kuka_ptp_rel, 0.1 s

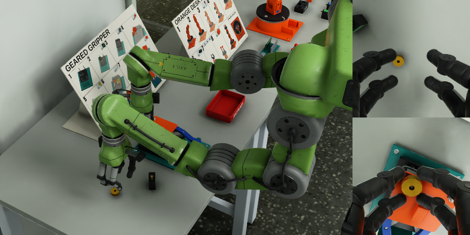R joints -21 27 40 31 138 122 -134, 597 4 941, 0 -1 -100, 41 -91 0, 12, tips 19 -14 147, 18 14 146, -18 14 146, -18 -14 147. L joints 6 -1 56 58 117 151 20, 531 245 974, 0 0 -100, 1 100 0, 34, tips 19 25 147, 18 -25 147, -18 -24 147, -18 25 146. Torso joints 782. Base. Camera -109 1068 2130, 36 -65 -67, -88 -48 0

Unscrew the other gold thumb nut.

R: PTP_REL {A1 0.04, A2 0.28, A3 -1.50, A4 1.85, A5 -0.46, A6 1.02, A7 12.50}
R: GRIP(12.5)
L: GRIP(34.3)
